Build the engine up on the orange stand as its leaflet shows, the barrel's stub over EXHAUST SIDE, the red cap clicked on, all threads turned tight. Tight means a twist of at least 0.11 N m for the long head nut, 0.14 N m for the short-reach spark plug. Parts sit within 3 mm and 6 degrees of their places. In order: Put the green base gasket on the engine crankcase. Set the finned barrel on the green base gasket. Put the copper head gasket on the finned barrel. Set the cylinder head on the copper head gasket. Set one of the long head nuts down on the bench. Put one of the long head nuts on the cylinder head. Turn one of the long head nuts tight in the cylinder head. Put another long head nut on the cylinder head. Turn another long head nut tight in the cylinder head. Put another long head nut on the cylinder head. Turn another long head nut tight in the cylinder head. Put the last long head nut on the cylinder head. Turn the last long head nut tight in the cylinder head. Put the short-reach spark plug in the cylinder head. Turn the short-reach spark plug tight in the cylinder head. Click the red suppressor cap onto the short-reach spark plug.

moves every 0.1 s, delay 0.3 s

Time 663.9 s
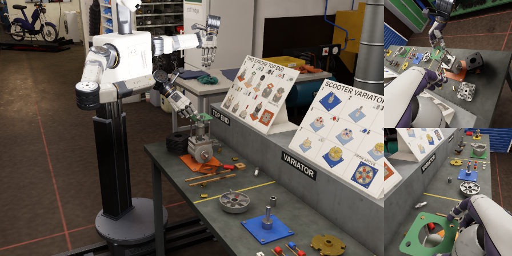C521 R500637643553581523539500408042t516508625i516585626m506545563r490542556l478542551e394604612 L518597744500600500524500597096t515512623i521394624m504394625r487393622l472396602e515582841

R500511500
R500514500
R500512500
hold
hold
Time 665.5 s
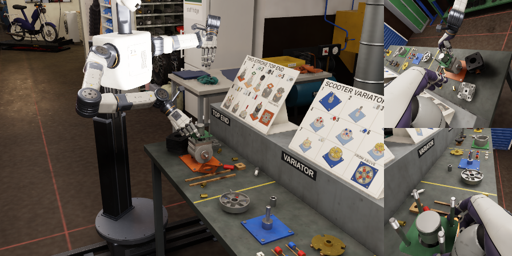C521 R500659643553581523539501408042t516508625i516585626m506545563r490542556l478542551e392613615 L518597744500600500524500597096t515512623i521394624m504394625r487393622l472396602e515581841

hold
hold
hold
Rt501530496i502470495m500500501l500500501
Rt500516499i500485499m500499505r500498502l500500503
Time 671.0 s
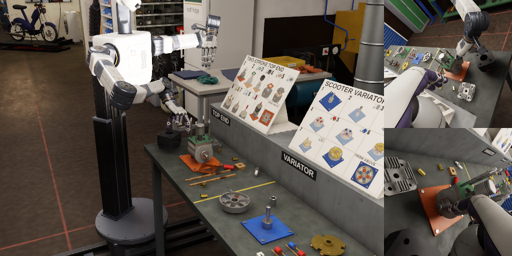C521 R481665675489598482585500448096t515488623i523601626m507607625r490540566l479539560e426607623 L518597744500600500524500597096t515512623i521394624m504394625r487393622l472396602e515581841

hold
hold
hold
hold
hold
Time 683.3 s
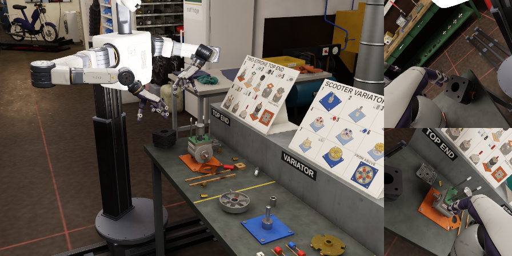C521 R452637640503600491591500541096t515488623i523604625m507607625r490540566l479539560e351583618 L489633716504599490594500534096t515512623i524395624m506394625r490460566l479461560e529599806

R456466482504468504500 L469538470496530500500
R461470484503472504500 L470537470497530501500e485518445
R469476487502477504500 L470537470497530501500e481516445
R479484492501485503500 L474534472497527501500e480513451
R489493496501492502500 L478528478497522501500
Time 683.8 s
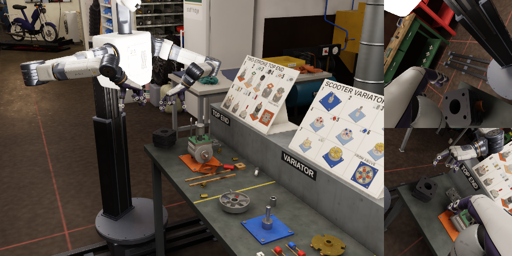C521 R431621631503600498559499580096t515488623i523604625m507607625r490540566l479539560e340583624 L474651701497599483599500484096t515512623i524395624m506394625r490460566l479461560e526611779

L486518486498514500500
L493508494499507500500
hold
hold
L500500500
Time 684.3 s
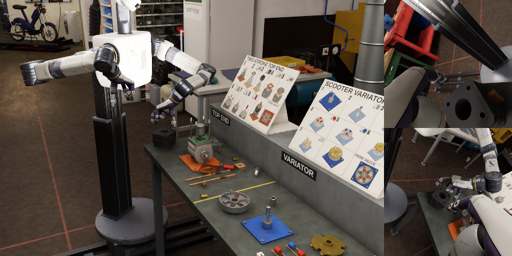C521 R424615628501600500544499590096t515488623i523604625m507607625r490540566l479539560e340583624 L463665690490598482586500449096t515512623i524395624m506394625r490460566l479461560e518617758

hold
hold
hold
hold
hold
hold
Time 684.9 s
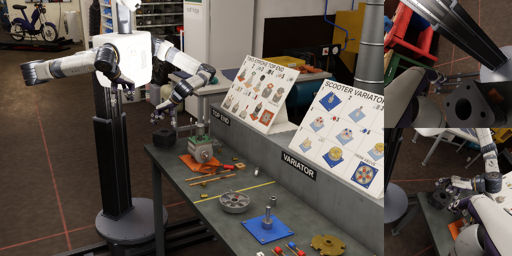C521 R424615628501600500544499590096t515488623i523604625m507607625r490540566l479539560e340583624 L463665690489598482586500449096t515512623i524395624m506394625r490460566l479461560e517617757

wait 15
L500509500
L500518500
L499522500
L500519500
L500516500
L500513500
L499507500
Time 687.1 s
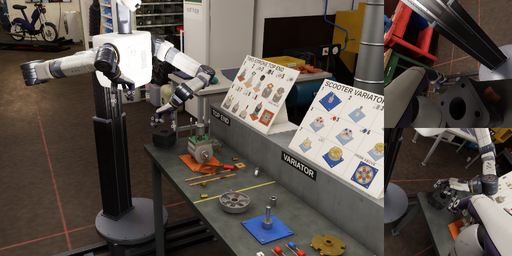C521 R424615628501600500544499590096t515488623i523604625m507607625r490540566l479539560e340583624 L463670690489598482586500449096t515512623i524395624m506394625r490460566l479461560e516620758

hold
L500500500
Lt500495501i500507501m500505500
Li500508501
Li500507501m500505500
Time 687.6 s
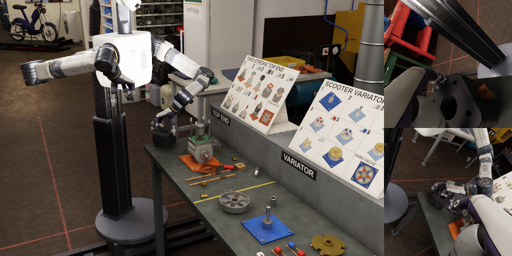C521 R424615628501600500544499590096t515488623i523604625m507607625r490540566l479539560e340583624 L462675690489598482586500449096t515512623i524395624m506394625r490460566l479461560e515622758

Li499500500m500505500
Li500499500m500505500
Lm500505500
Lt500492502i500504501m500502500
Lt500479503i500510502m500508500r500500498l500500498
Lt501466502i499516502m500514500r500500497
Lt501463501i499517502m500517500r500500497l501500497
Li499518502r500500497
R500499500 Lm500518499r500500497l501499497
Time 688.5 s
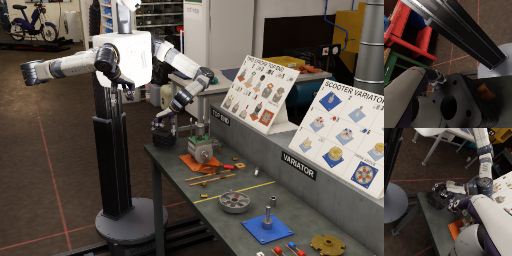C521 R424615628501600500544499590096t515488623i523604625m507607625r490540566l479539560e340583624 L463675690489598482586500449090t515507624i524401626m506402625r490460566l479461560e515622758

Lr500500497
Lr500500497l500500498
Lm500517499r500499497l500500498
hold
Lr500499498l500499498
hold
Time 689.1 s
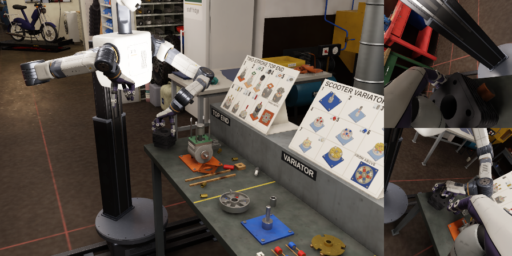C521 R424615628501600500544499590096t515488623i523604625m507607625r490540566l479539560e340583624 L463675690489598482586500449088t515505625i524402626m506402625r490460560l479461555e515622758

L499496500r500499498l500499498
L499492500
L499487500
L500481500r499499499l500499499
L500475500
L500467501
L500473501e506487498
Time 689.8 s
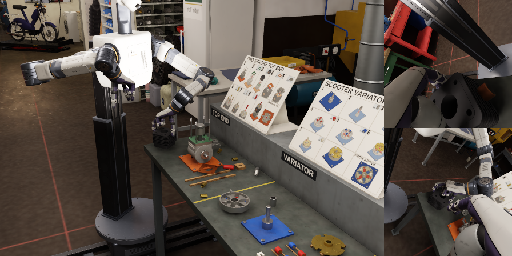C521 R424615628500600500544499590096t515488623i523604625m507607625r490540566l479539560e340583624 L462674690489598483586500449088t516505625i524402626m506402625r490458556l478459551e515622758

L500483501e504491499
Le501497499
hold
hold
Lt499466500r500499500
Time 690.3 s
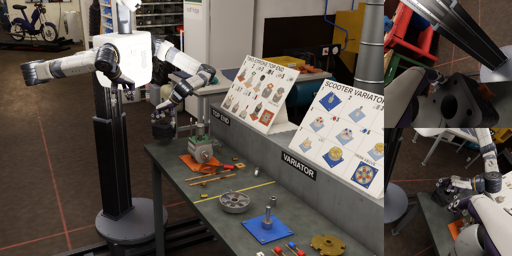C521 R424615628501600500544499590096t515488623i523604625m507607625r490540566l479539560e340583624 L463665690489598482586500449088t516505625i524402626m506402625r490458556l478458551e517618757

R499500501
hold
hold
hold
hold
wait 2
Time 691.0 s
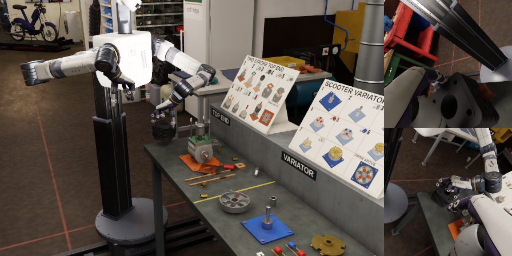C521 R424615628500600500544499590096t515488623i523604625m507607625r490540566l479539560e340583624 L463665690489598482586500449088t516505625i524402626m506402625r490457556l478458551e517618757

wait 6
Lt498467500m500518499
hold
hold
hold
hold
hold
L503487496500492500500
L507478490500482500500
L513467484499472499500e511487511
L515463482500467499500e512484512
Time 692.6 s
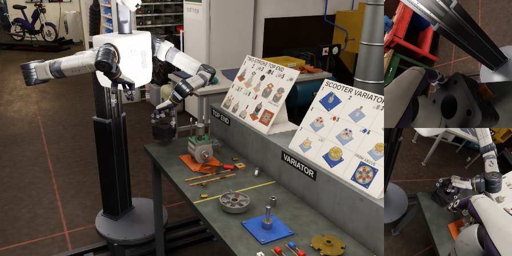C521 R424615628500600500544499590096t515488623i523604625m507607625r490540566l479539560e340583624 L463665690489598482586500449088t516505624i524402626m507402625r490457556l478458551e517618757

L517460480500464500500e513481512
L516459479500463500500e511482510
L516459478499462500500e511479509
L515459478499463500500e510477506
L516459479500463500500e509474503
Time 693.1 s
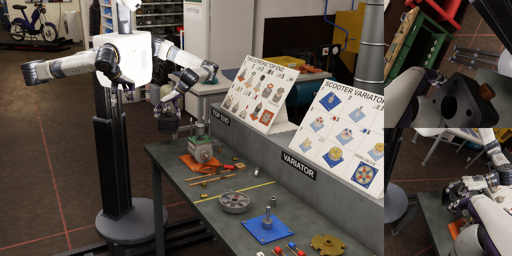C521 R424615628500600500544499590096t515488623i523604625m507607625r490540566l479539560e340583624 L470651682499598480600500496088t515505624i524402626m507402625r490457556l478458551e521613762

L516459479500463500500e507473499
L516458478500462499500e506470496
L516460478500463499500e504470493
L516460478500463500500e502468490
L517461478499463500500e499467486
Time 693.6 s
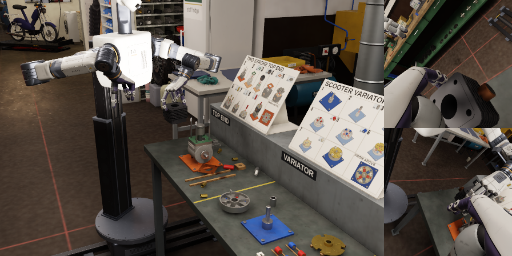C521 R424615628501600500544499590096t515488623i523604625m507607625r490540566l479539560e340583624 L478633671512598483583500555088t515505624i524402626m507402625r490457556l478458551e525602764

L519465478499462499500e496469482
L521472477500462499500e493473479
L525481477500462500500e492477478
L528489476500462500500t500467501
L531499476500463499500
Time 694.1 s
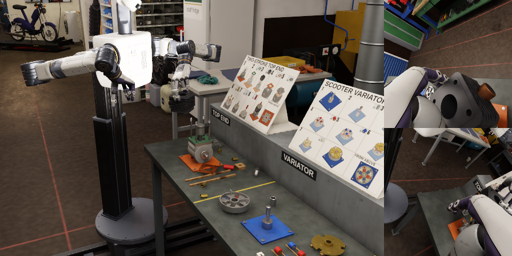C521 R424615628500600500544499590096t515488623i523604625m507607625r490540566l479539560e340583624 L488617660520598493535499594088t515505624i524402626m507402625r490457556l478458551e525588758

L532506477500464499500
L529507481499469499500
L522505486499476499500
L511501493500487499500
L503497498
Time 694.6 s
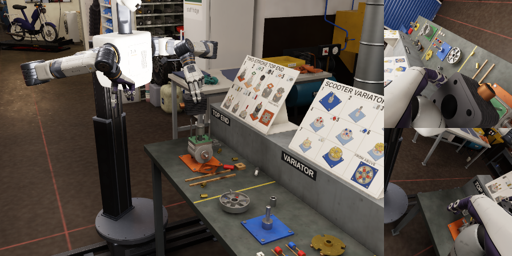C521 R424615628500600500544500590096t515488623i523604625m507607625r490540566l479539560e340583624 L502617649520598506475499597088t516505625i524402626m507402625r490457556l478458551e520582747

hold
hold
hold
hold
hold
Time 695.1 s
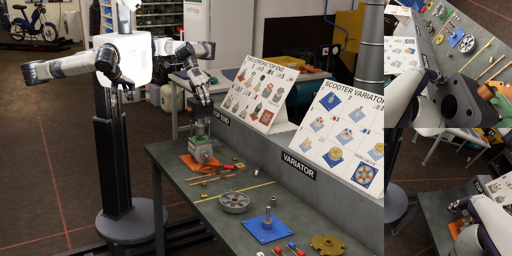C521 R424615628500600500544499590096t515488623i523604625m507607625r490540566l479539560e340583624 L507619646519598509459499591088t516505625i524402626m507402625r490457556l478458551e517582742

L498494502
hold
hold
hold
hold
hold
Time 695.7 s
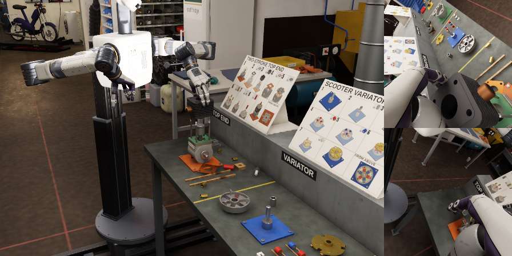C521 R424615628500600500544499590096t515488623i523604625m507607625r490540566l479539560e340583624 L507619646519598509460499592088t516505625i524402626m507402625r490457556l478458551e517582742

L498495501
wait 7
Lt501467501m499518500
hold
hold
hold
hold
hold
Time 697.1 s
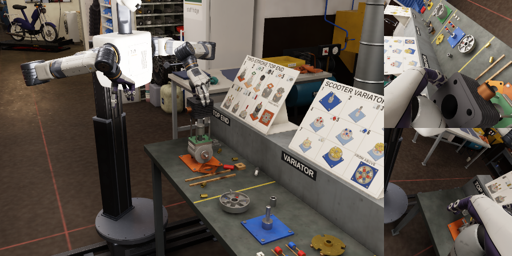C521 R424615628500600500544499590096t515488623i523604625m507607625r490540566l479539560e340583624 L507619646519598509460499592088t517505625i524402626m506402626r490457556l478458551e517582742

Lt498467501
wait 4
L499500502499499501500
L499506502498499501500
L499508503498499500500
L499505502
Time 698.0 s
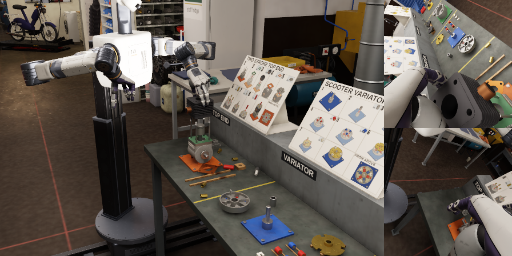C521 R424615628500600500544499590096t515488623i523604625m507607625r490540566l479539560e340583624 L506619646519598509460499591088t517505625i524402626m506402626r490457556l478458551e517582742

L498502501t497467501
L498502501
L498503501
L498504501
L498505501
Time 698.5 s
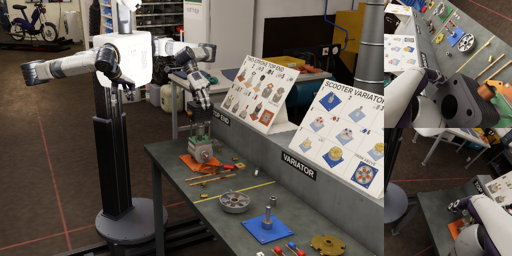C521 R424615628500600500544499590096t515488623i523604625m507607625r490540566l479539560e340583624 L507624646519598508459501591088t516505625i524402626m506402626r490457556l478458551e518585743

L498506501e500502500
L498506501e500501500
L499505501e500502500
L498502501e500503501
Le500500500
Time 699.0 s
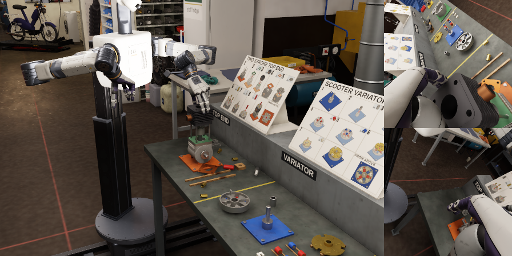C521 R424615628500600500544499590096t515488623i523604625m507607625r490540566l479539560e340583624 L507629646519598508459501591088t515505625i524402626m506402626r490457556l478458551e518587743

hold
hold
hold
hold
hold
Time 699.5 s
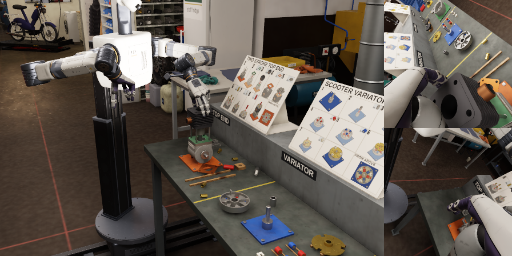C521 R424615628500600500544499590096t515488623i523604625m507607625r490540566l479539560e340583624 L507631646519598508459501591088t515505625i524402626m506402626r490457556l478458551e518589743

L498493501
hold
hold
Lt500467501m499518499
hold
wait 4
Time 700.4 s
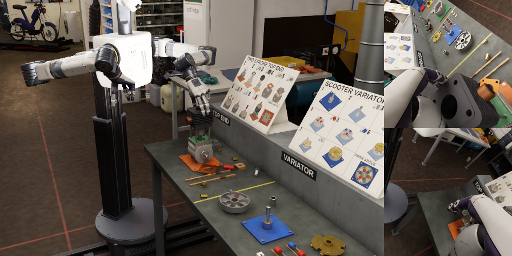C521 R424615628500600500544499590096t515488623i523604625m507607625r490540566l479539560e340583624 L506631646519598508459501591088t515505625i524402626m506402626r490457556l478458551e518588743

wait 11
L498496502
L498504502
L498514502
L498522501
L499523501
L498520501e499511502
L498514502e499508501
L498505502e500502501
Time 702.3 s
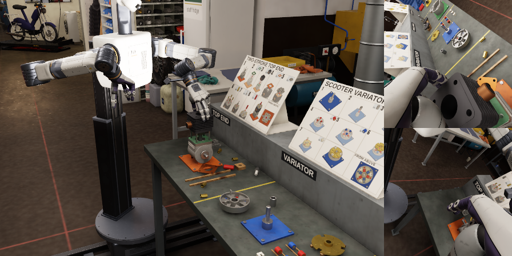C521 R424615628500600500544499590096t515488623i523604625m507607625r490540566l479539560e340583624 L506638646519598508459501591088t515505625i524402626m506402626r490457556l478458551e517592744

hold
L498495501
hold
hold
hold
hold
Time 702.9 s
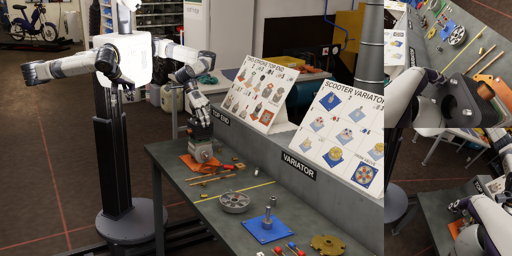C521 R424615628500600500544499590096t515488623i523604625m507607625r490540566l479539560e340583624 L507645646519598508459501591088t515505625i524402626m506402626r490457556l478458551e517596744

hold
hold
hold
Lt499468501i499519502
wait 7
L498496501
L498498501
L498500501
L499502501
L499503501
L498506502
L499506502
L499506502
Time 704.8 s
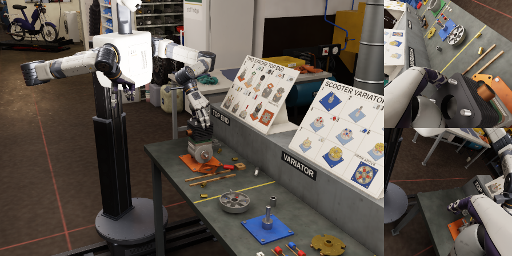C521 R424615628500600500544499590096t515488623i523604625m507607625r490540566l479539560e340583624 L507646646519598508459501591088t515505625i524402626m506402626r490457556l478458551e517597744

hold
hold
hold
Lt503468501
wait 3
L499498502
L499492502
L499491502
hold
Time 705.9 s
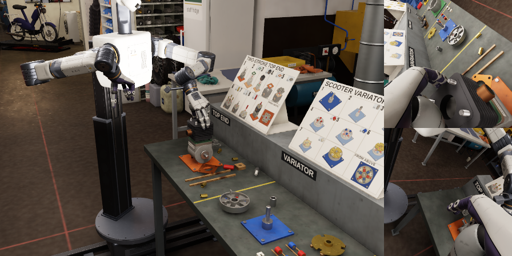C521 R424615628501600500544499590096t515488623i523604625m507607625r490540566l479539560e340583624 L506646646519598507458501591088t513505624i524402626m505402626r490457556l478458551e517597744

hold
L498492501
Le500495499
hold
hold
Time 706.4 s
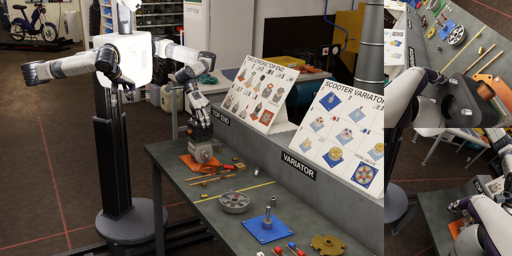C521 R425615628500600500544499590096t515488623i523604625m507607625r490540566l479539560e340583624 L507645646519598508459501591088t516505625i524402626m506402626r490457556l478458551e517597744

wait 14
Lt499468501i498520502m500518499
hold
hold
L498495501500501500500
hold
L499496501
L499497501
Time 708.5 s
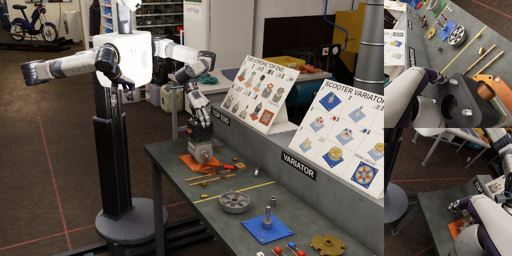C521 R424615628500600500544499590096t515488623i523604625m507607625r490540566l479539560e340583624 L507645646519598508459501591088t516505625i524402626m506402626r490457556l478458551e517596744

L499501501
L498503501
L498504501
L499506501
hold
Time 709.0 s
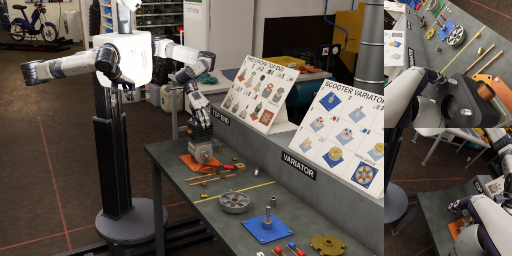C521 R424615628500600500544499590096t515488623i523604625m507607625r490540566l479539560e340583624 L507646646519598507460501591088t516505625i524402626m506402626r490457556l478458551e517596744

hold
L499506502
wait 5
L500498502
L500492502
L499491501
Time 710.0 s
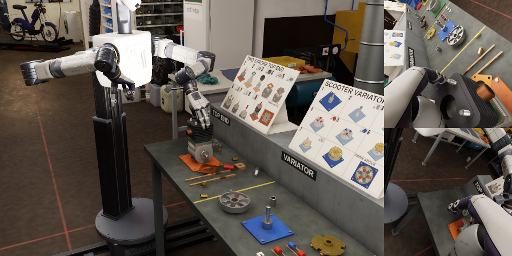C521 R424615628501600500544499590096t515488623i523604625m507607625r490540566l479539560e340583624 L506646646519598507459501591088t514505624i523402626m506402626r490457556l478458551e517597744

L499491501
hold
hold
hold
hold
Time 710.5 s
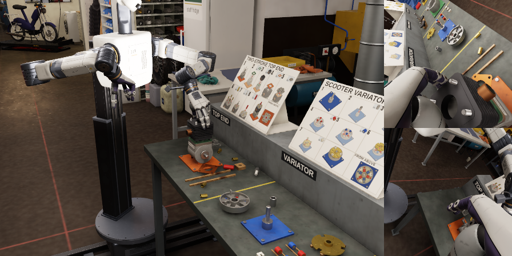C521 R425615628500600501544499590096t515488623i523604625m507607625r490540566l479539560e340583624 L507645646519598508459500591088t515505625i524402626m506402626r490457556l478458551e517597744

hold
hold
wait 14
L498495501499500500500e501497500
L498496501e501497500
L499496501e500499499
